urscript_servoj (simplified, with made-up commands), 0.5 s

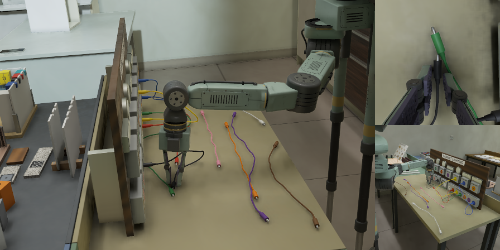R joints -65 87 81 67 -80 -92 -80, 790 356 22, 10 6 -99, 98 -19 9, 17. Torso joints 621. Base. Camera 836 1567 723, -7 -91 -41, -99 11 -7
servoj([-1.1426, 1.5136, 1.4065, 1.1731, -1.3914, -1.5995, -1.3978])
rq_move(219)
set_torso([0.621])
set_base([0.000, 0.000, 0.0000])

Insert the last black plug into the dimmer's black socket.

servoj([-1.1427, 1.5081, 1.4086, 1.1740, -1.3867, -1.5953, -1.3984])
rq_move(255)
set_base([0.000, 0.000, 0.0001])
